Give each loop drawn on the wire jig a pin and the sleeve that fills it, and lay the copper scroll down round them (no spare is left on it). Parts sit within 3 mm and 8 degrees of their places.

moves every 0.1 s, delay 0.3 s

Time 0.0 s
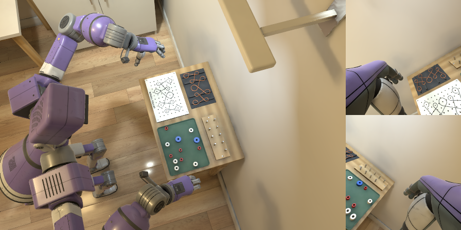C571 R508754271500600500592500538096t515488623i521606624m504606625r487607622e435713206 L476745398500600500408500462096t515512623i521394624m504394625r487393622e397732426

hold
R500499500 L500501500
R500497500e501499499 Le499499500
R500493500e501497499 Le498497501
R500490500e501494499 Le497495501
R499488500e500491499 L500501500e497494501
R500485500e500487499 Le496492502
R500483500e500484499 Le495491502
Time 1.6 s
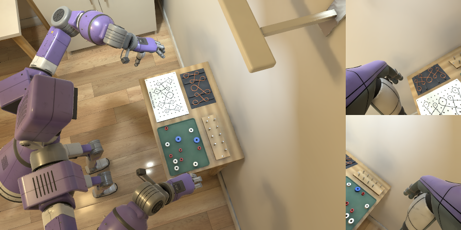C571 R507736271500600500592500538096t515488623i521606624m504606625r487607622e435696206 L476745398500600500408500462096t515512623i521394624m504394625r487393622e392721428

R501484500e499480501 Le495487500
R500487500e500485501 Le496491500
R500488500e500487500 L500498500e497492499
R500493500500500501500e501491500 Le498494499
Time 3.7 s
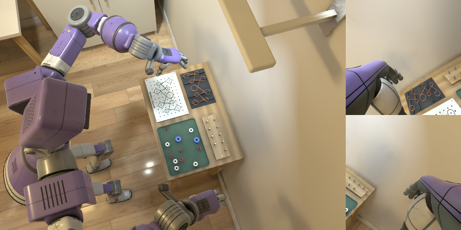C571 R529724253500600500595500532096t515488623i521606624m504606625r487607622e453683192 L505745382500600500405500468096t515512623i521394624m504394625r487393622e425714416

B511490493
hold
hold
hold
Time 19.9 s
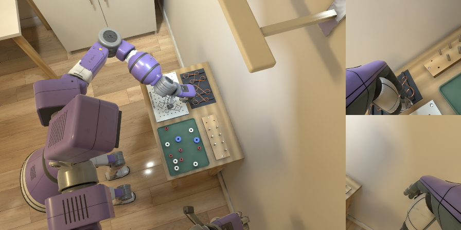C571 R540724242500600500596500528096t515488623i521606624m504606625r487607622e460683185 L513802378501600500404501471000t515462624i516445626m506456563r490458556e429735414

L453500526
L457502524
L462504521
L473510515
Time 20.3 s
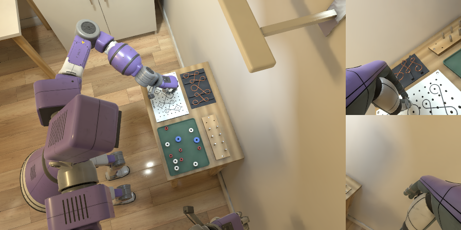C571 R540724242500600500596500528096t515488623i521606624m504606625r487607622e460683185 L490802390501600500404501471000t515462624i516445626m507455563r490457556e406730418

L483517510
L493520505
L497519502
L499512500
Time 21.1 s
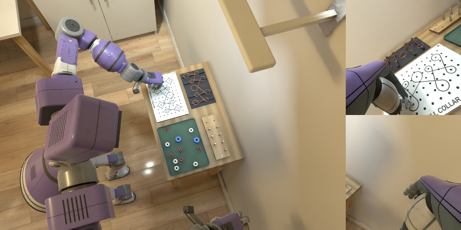C571 R540724242500600500596500528096t515488623i521606624m504606625r487607622e460683185 L479812396500600500404500471000t515462624i516445626m507455563r490457556e395728418

L501503500
L500504500
L500504500
L500502500
hold
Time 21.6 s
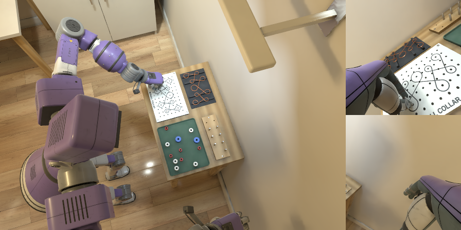C571 R540724242500600500596500528096t515488623i521606624m504606625r487607622e460683185 L479813396500600500404500471000t515462624i516445626m507455563r490457556e396728418

hold
L499501500501500499500
L499503500
L499504500500500498500
L499503500500500498500
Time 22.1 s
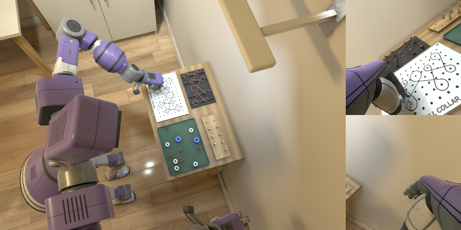C571 R540724242500600500596500528096t515488623i521606624m504606625r487607622e460683185 L479813396500600500404500471000t515462624i516445626m507455563r490457556e396728418

L499502500
hold
hold
hold
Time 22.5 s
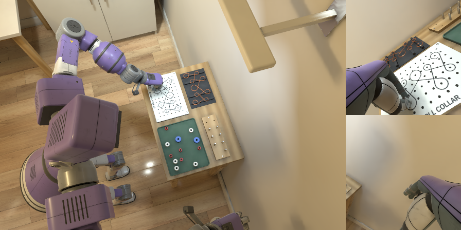C571 R540724242500600500596500528096t515488623i521606624m504606625r487607622e460683185 L479814396503600501404503471000t515462624i516445626m507455563r490457556e396729418

L500501500t501494499i501506498
Lt500501500i500501500
Li500499500
Lt500501500i500498500
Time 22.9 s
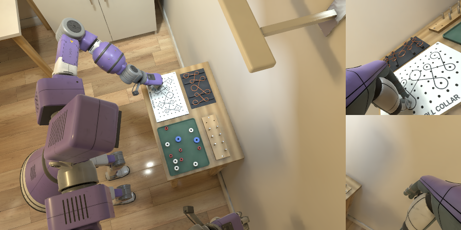C571 R540724242500600500596500528096t515488623i521606624m504606625r487607622e460683185 L479815396503600501404503471000t515463624i516444626m507455563r490457556e396729418

Lt500502500i500498500
L500499500t500503500i499497500
L500490500t500506500i499493500m500501504r500501504
L503481498t500504500r500501505
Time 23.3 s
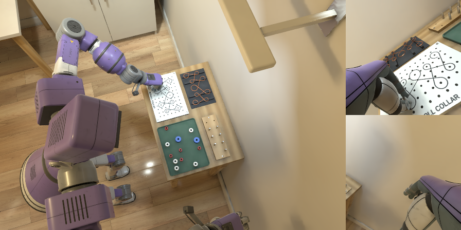C571 R540724242500600500596500528096t515488623i521606624m504606625r487607622e460683185 L479815396503600501404503471001t515465625i516442626m507455563r490457556e396729418

L514480488t500503500i499496500m500501508r500501506
L528486478r500501505
L537493470m500499504r500501505
L542497467m500500502r500501504e551514497
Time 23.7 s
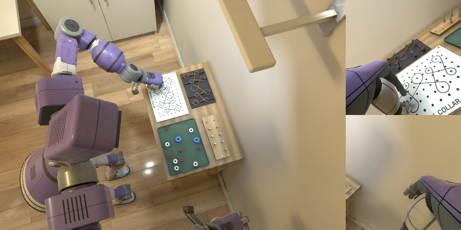C571 R540724242500600500596500528096t515488623i521606624m504606625r487607622e460683185 L483808393503600501404503471008t515470624i515436626m507457569r490458561e396728418

L543499466500500501500m500500502
L542499467
L541500467m500500502
L541500468
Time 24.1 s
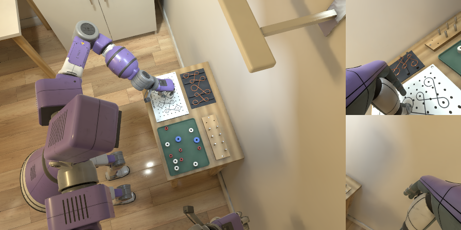C571 R540724242500600500596500528096t515488623i521606624m504606625r487607622e460683185 L498807381502600501404502471009t515470624i515436626m507457572r490460566e416734417

L541500467500500500500e548509479
L541500467e546506476
L542500467500500500500e544506472
L542499467e542506469
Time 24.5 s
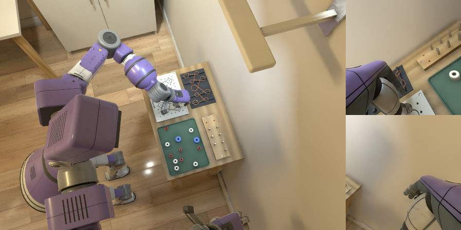C571 R540724242500600500596500528096t515488623i521606624m504606625r487607622e460683185 L516807368501600501404501471009t515470624i515436626m507457574r490460566e437739410

L541500466500500500500e540505467
L540501467e536505465
L536503472500500500500e530505466
L529507477e523506470
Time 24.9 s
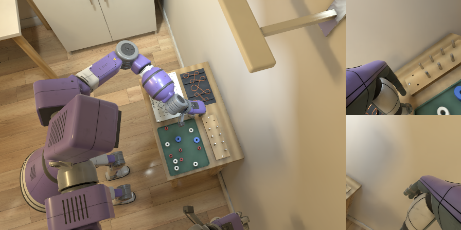C571 R540724242500600500596500528096t515488623i521606624m504606625r487607622e460683185 L533807354500600500404500471009t515470624i515436626m507457574r490460566e455742397

L517514487e512508480
L506517495
L501513500
hold
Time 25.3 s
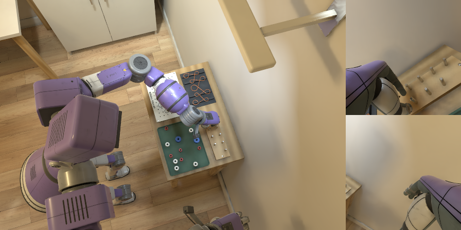C571 R540724242500600500596500528096t515488623i521606624m504606625r487607622e460683185 L546811344500600501404500471009t515470624i515436626m507457574r490460566e465744385

hold
hold
L499503500t500495500i501507500
L499505500
L500504500t500495500i501508500
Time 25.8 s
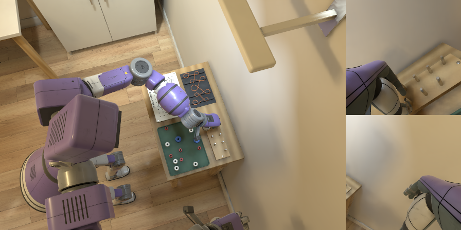C571 R540724242500600500596500528096t515488623i521606624m504606625r487607622e460683185 L546813344500600501404500471009t515470624i515436626m507457574r490460566e465746383

Lt500495500i501508499
Lt500495500i501507499
Lt500499499i501504499
Lt500494498i501507498m500500499r500500499
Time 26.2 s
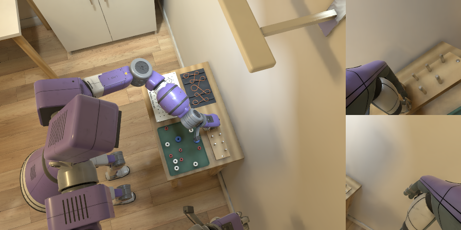C571 R540724242500600500596500528096t515488623i521606624m504606625r487607622e460683185 L546815344500600500404500471000t515465625i516444626m507457574r490460566e465747383

L500499500t501490496i502511496m500500497r500500497
L500494500t501487495i502512495
L499487500m500500497r500500497
L497476503i502513495m500500497r500500497
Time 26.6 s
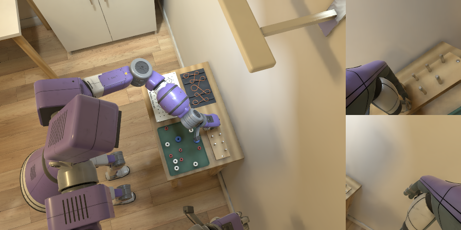C571 R540724242500600500596500528096t515488623i521606624m504606625r487607622e460683185 L546815344500600501404500471000t515465624i516446626m507457573r490460565e465747383

L493470509t502488497m500500497
L484476524m500500497r500500497e485484526
L474488537e473487535
L469495544m500500497r500499497e465491538
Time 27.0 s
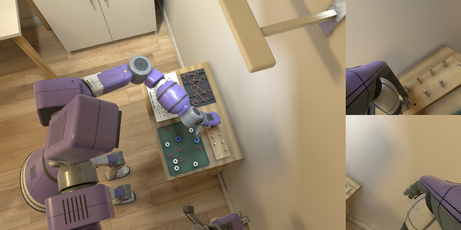C571 R540724242500600500596500528096t515488623i521606624m504606625r487607622e460683185 L544804346501600500404501471000t515464624i517446626m507457569r490460561e464743387

L467499544e462494535
L467500544m500500497r500499498e460493532
L468500544e459492528
L469501544m500499498r500499499e459492524
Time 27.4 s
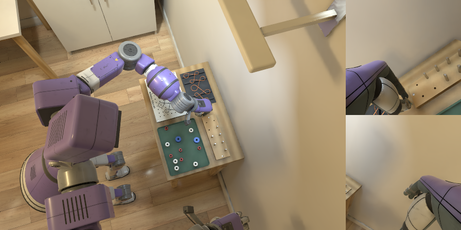C571 R540724242500600500596500528096t515488623i521606624m504606625r487607622e460683185 L532802362501600501404501471000t515464624i517446626m507456566r490459558e450738402

L468501545e456491522
L468500544e455490519
L467500545e457489515
L467500544
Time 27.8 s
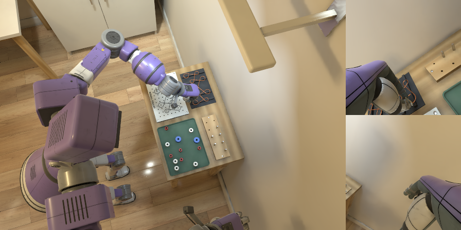C571 R540724242500600500596500528096t515488623i521606624m504606625r487607622e460683185 L517802383501600501404501471000t515463624i517446626m507456563r490458556e432735413

L468500544
L471501540
L475503535
L481510526
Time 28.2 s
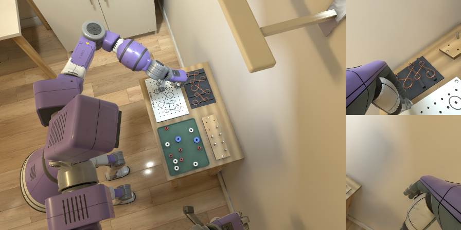C571 R540724242500600500596500528096t515488623i521606624m504606625r487607622e460683185 L503803402501600500404501471000t515463624i517446626m507455563r490458556e413730418

L489517516
L495520508
L498519503
L499512500
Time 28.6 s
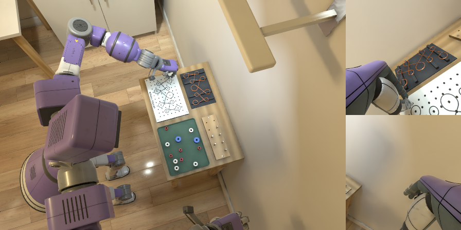C571 R540724242500600500596500528096t515488623i521606624m504606625r487607622e460683185 L496806411500600500404501471000t515463624i517446626m507455563r490458556e404729418

L500504499
hold
hold
L501501500
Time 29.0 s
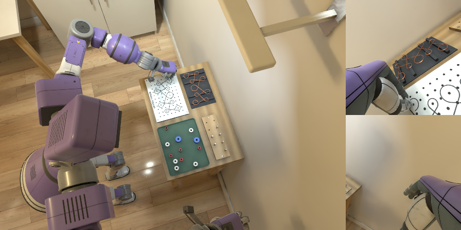C571 R540724242500600500596500528096t515488623i521606624m504606625r487607622e460683185 L495812411500600500404500471000t515463624i517446626m507455563r490458556e405731418

L501502500
L500504501
L500504501
hold
hold
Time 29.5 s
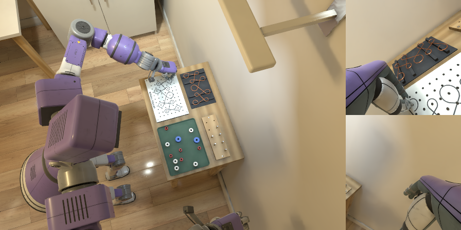C571 R540724242500600500596500528096t515488623i521606624m504606625r487607622e460683185 L496813412500600500404500471000t515463624i517446626m507455563r490458556e406731418

hold
L499503499500500499500
L499505499500500498500
L499504499
hold
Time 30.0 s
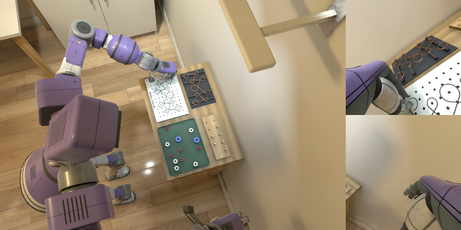C571 R540724242500600500596500528096t515488623i521606624m504606625r487607622e460683185 L496814412501600501404501471000t515463624i517446626m507455563r490458556e406731418

hold
Lt503488496i502512496r500499499
Lt502491497i501509497
L500501501t500497499i500503499r499500500
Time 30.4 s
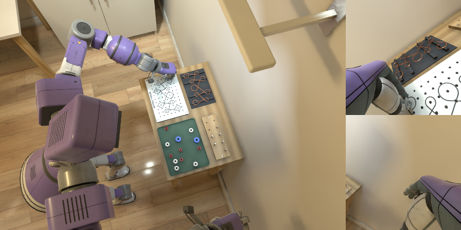C571 R540724242500600500596500528096t515488623i521606624m504606625r487607622e460683185 L495815411502600500404502471000t515463624i517446626m507455563r490458556e406732418

Lt499501500i500500499r500501501
L500501500t499502500i500499500
Li500498500
Lt500502500i500498500
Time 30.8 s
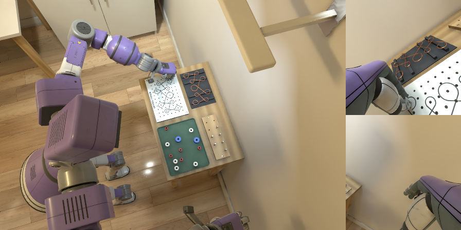C571 R540724242500600500596500528096t515488623i521606624m504606625r487607622e460683185 L495815412502600501404502471000t516464624i516445626m507455563r489457556e406732418

L500499500t500505500i499493500m500500502r500500501
L500490500t500506500i499493500m500502504r500501505
L502480497t500503500m500501507r500501505
L513480485m499500505r500501506
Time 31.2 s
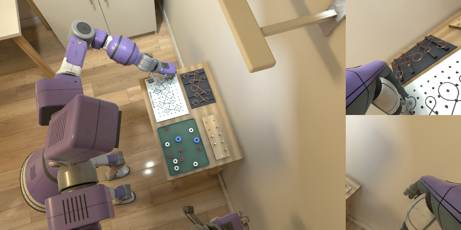C571 R540724242500600500596500528096t515488623i521606624m504606625r487607622e460683185 L495815412502600500404502471002t515466624i516443626m507455563r490458557e406732418

L526485472m500500503r500501505e524501499
L535493463m500500502
L538497460m500500502
L538500458m500500502r500500501
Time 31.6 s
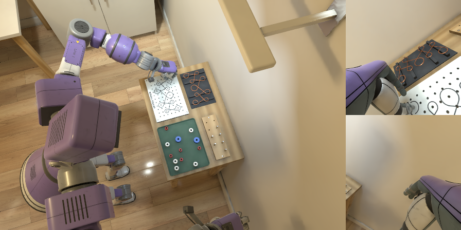C571 R540724242500600500596500528096t515488623i521606624m504606625r487607622e460683185 L499808407502600500404502471009t515470624i515436626m506457570r490459563e409731418

L536500460m500500502
L536500459500500501500m500500502e545509483
L537500459e546507479
L538499459m499500501e545507476
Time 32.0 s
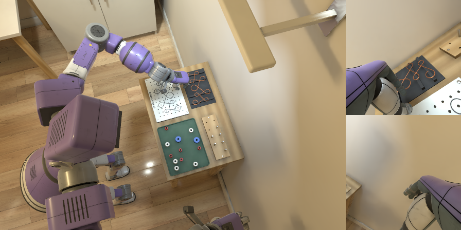C571 R540724242500600500596500528096t515488623i521606624m504606625r487607622e460683185 L515807391502600500404502471009t515470624i515436626m507457572r490460566e427736414

L537500459e543508473
L536501460e541507470
L538499459
L537499460500500500500
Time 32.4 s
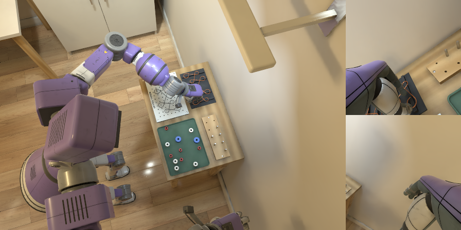C571 R540724242500600500596500528096t515488623i521606624m504606625r487607622e460683185 L530807374501600500404501471009t515470624i515436626m506457574r490460566e446739404

L535501461
L531503465
L526507471e523504466
L515514483e513505477
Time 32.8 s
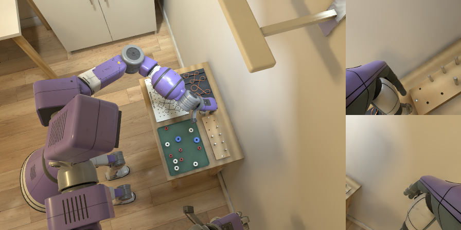C571 R540724242500600500596500528096t515488623i521606624m504606625r487607622e460683185 L546807357500600500404500471009t515470624i515436626m506457574r490460566e463742389

L507518493
L501513500
hold
hold
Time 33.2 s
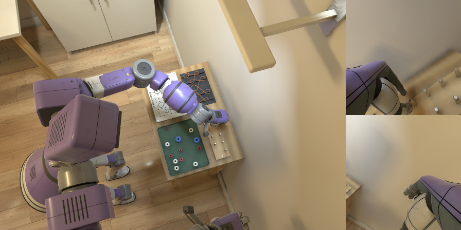C571 R540724242500600500596500528096t515488623i521606624m504606625r487607622e460683185 L555812347500600500404500471009t515470624i515436626m506457574r490460566e469744378

hold
L500503500t500495500i501507500
L500505500
Lt500495500i501508499
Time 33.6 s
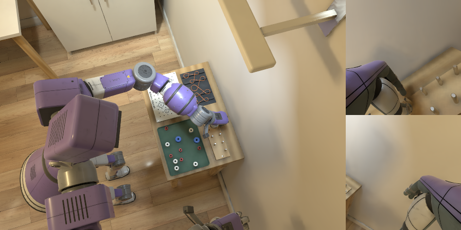C571 R540724242500600500596500528096t515488623i521606624m504606625r487607622e460683185 L555813347500600500404500471009t515470624i515436626m506457574r490460566e469745378

L500501500t500495500i501507499
Lt500495500i501506500
Lt500498499i500502499
Lt500495498i500506497m500500499r500500499
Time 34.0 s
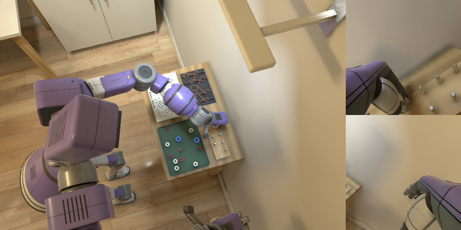C571 R540724242500600500596500528096t515488623i521606624m504606625r487607622e460683185 L555815347500600500404501471000t515465625i517444626m506457574r490460566e469746378

L500499500t501491496i501510495m501500497r500500497
L500494500t501488496i502511496
L500487501m500500497r500500497
L497477503m500500497r500500497
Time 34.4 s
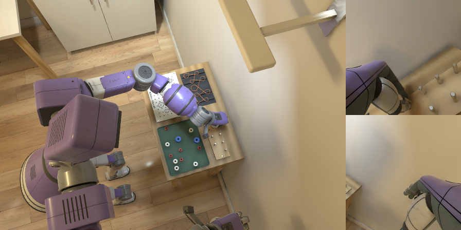C571 R540724242500600500596500528096t515488623i521606624m504606625r487607622e460683185 L555814347500600500404500471000t515464624i516446625m506457572r490460564e469746378

L492471507m500500497
L480477518m500500497r500500497e486485529
L468486529
L461495535t502490497m500500497r500499497
